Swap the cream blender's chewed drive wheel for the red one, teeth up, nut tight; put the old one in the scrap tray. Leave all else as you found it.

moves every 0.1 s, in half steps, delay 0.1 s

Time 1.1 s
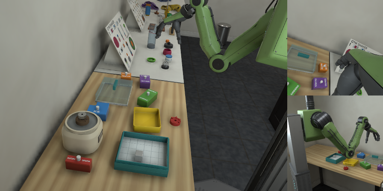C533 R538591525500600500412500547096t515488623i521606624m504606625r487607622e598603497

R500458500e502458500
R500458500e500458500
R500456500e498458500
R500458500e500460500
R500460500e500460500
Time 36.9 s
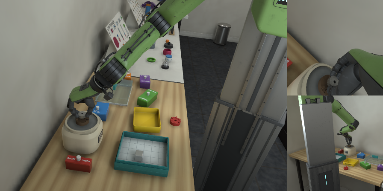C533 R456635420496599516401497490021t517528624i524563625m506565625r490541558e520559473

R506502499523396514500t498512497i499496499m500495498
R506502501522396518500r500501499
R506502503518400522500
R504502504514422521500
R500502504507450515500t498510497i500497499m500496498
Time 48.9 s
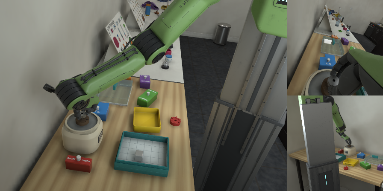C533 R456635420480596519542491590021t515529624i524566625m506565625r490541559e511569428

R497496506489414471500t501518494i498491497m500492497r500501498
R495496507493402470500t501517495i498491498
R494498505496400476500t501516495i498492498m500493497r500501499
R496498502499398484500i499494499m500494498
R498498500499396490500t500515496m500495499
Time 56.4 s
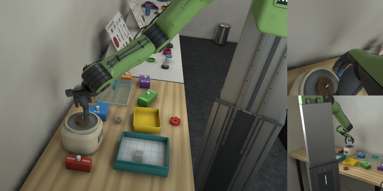C533 R456632421498600504451496587064t515508624i524586625m506586625r490540566e517568452

hold
hold
hold
hold
R500514500
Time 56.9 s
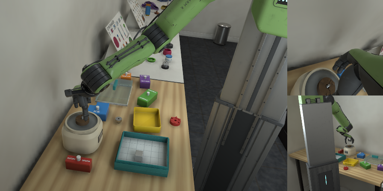C533 R456632420498600503451496587064t515508624i524586625m506586625r490540566e517568452

R500526500498500498500
R502532500496500498500
R500530500496500498500t500504500i500496500m500496500
R500528500t500512500i500488500m500488500
R500522500498500498500t501506500i500497500m500497500
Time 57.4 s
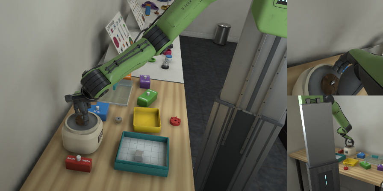C533 R456639421499600501451499587060t515509624i524584625m506584626r490540566e518570450

Rt500501500i500498500m500498500
Rt500503500i500496500m500496500
R500500500i500495500
Ri500495500
Rm500498499
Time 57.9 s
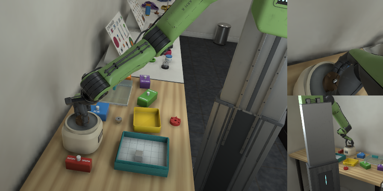C533 R456641421500600500451500587045t515516625i524576626m506576626r490540566e518570449

Rt501511498i499495499m500495498r500500498
R500498498t501519496i499491498m500492497r500500497
R502494498t502520496i499490498m500491497
R502488500t502521496i499489498m499490498r500500497
R500484500502500502500t502520496r500500497
R500482500
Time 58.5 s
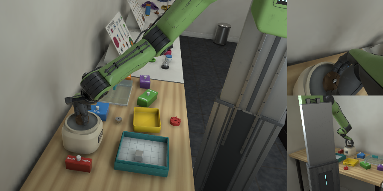C533 R456640420500600500451500587043t515518624i524575625m506576625r490540563e518570450

R502480500502500502500r500500497
R502476498502500502500
R500472500504500502500t501519496r500501497
R500474500
R502484500t501518497i499490499r500501498
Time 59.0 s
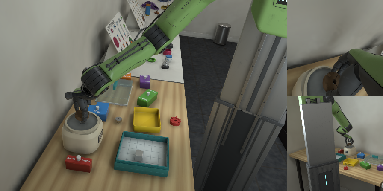C533 R456634420498600502451497587042t515518624i524575625m506575625r490541558e517569452

Rm500491498r500501499
R500498500500500500500
Rt501516497i499491498m501492498r500501499
Rt501514498i499493499m501494499
Rt501512499i499494499
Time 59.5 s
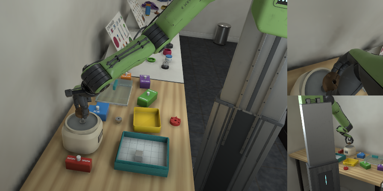C533 R456632420498600503451496587043t515517624i524575626m506575625r490542556e517568452

R511500505500502500500t501511499m500495499
R528500516502504502500i499495499
R549500530502504502500t501510498
R568500542504506504500m500496498
R581500549504508504500
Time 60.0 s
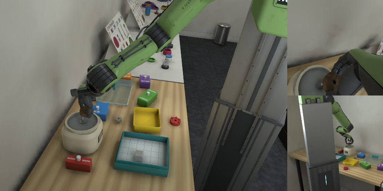C533 R461632424497600505452494588043t515517625i524575625m507575626r490543556e520568456

R587504552502510504500t501513498i499494499m500494498
R589508554502512502500t502520496i499491498m499491498
R591512554502512500500t502521496i499490498
R591514554500512500500t502521496i499489498m500490498
R592518556498514498500
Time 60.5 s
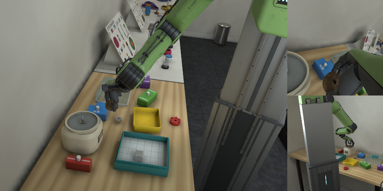C533 R484633438494600507461491592043t515517624i524575625m506575625r490543556e531566472

R590524556498514498500
R587532554498516496500i499490498
R583542551497518494500t501519497m499491498
R577554547495518494500t501518497i499491499m499492498
R564568540494518497500
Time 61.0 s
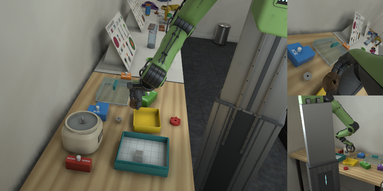C533 R507640452497600506474494596042t515517624i524575625m507575625r490543556e546562483

R547578528492518499500t502516497i499492499m500493498
R528576516494516499500t501515498
R511564505496514498500t501513498i499493499m500494499
R502548498498510500500m500495499
R500534498500506500500t501512498i499494499
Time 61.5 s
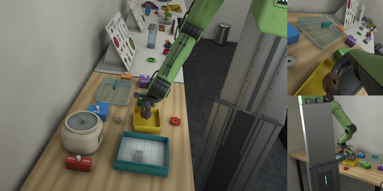C533 R517659459500600500488500599043t515517624i524575626m506575625r490543556e555566480

R500524500500504500500
R502520500500504500500
R502514500
R500506500500502500500t501515498i499493499m500494498
Rm500493498
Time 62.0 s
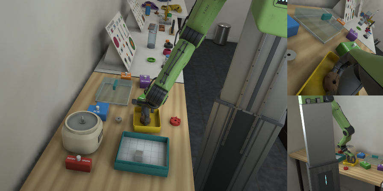C533 R517665459500600500493500600043t515517624i524575626m506575626r490543556e555569476

hold
Ri499492499
Rt501508499i500496499m500497499
Rt500500499i500499500m500499500
R500494500500498500500t500498500i500502500m500502500
R500486500500496500500t500497500i500503500m500503500
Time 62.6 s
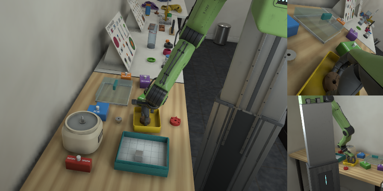C533 R517666459500600500494500600044t515516624i524575625m506575625r490543556e555569476

R500476500500494500500t500497500i500504500m500504500
R500466500500492500500t500497500i500505500m500504500
R502456500500492502500t500493500i500508500m500508500r500498505
R506446501502494502500t500495500r500499505
R522442504502502504500r500500507
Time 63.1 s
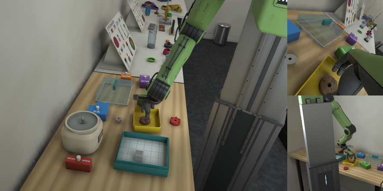C533 R517658459500600500488500599055t514511624i524582626m506581625r490542557e555566481

R551442509502510504500t501499500r500499506
R576454515502518500500
R592476518500524498500r500499503
R596500517498526496500
R596520517497528494500
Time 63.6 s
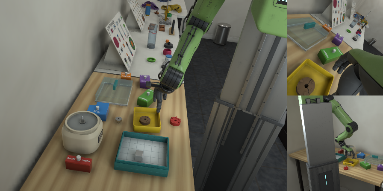C533 R532646462499600501499499600063t515508624i524586626m506586625r490540565e563559489

R582536515500526496500
R559544511500522498500
R537542505500516498500
R520538502500510500500
R510528501500506500500
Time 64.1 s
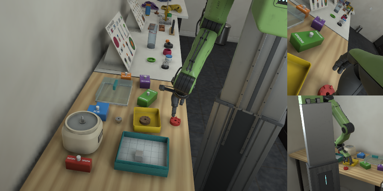C533 R550654465501600500520499598063t515508624i524586626m506586625r490540566e575560486

hold
hold
R500500500
hold
R501502494498502500500
R507506485498504500500
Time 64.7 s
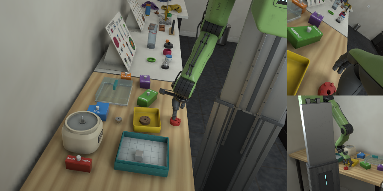C533 R551658466501600500522500598063t515508624i524586626m506586625r490540566e576561484

R508516481500506498500
R507524485
R503528490500504500500
R502526496500502500500
R500522498t500509500i500492500m500492500
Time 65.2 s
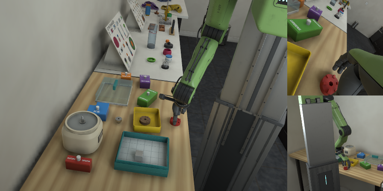C533 R552663462502600500526500596063t515508624i524586626m506586625r490541566e576565480

R500518500t500512500i500489500m500488500
R500514500500500500500t500502500i499500500m500499500
Rt500507499i499498499m500497499r500500499
Rt501513498i499495499m500495498r500500497
Rt501522496i500488498m500489497
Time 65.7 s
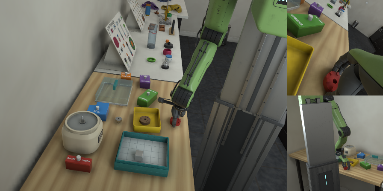C533 R552667462502600499526500596048t515517624i523579625m506579625r490541565e575567478

Rm500490498r500500497
Rt501518497i499490499m500489498r500500497
hold
R502494500t502519496r500500497
R502486500r500500497
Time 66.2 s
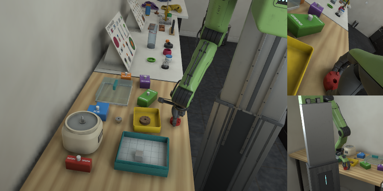C533 R552667462502600499526500596043t515519624i523576625m506577625r490541561e575567478

R500476500500496500500
R496470498500494498500r500501497
R490460497500490498500
R481448492502486496500
R464438485502480496500r500501499
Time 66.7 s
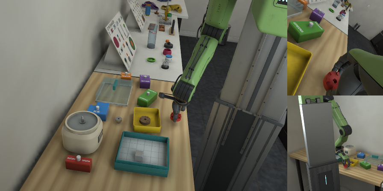C533 R551659462504600499521500598043t515519624i523576625m506577625r490542557e576564481

R443434475500476498500
R427438469498472500500
R418446463498470500500
R412454462500468502500
R408462460500468502500
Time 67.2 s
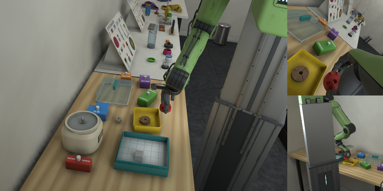C533 R535643454505600500497500600043t515519624i523576625m506577625r490542556e566562485

R406468460500468502500
R406470458502468502500
R406474458502470504500
R404478461502470504500
R404480461502470504500
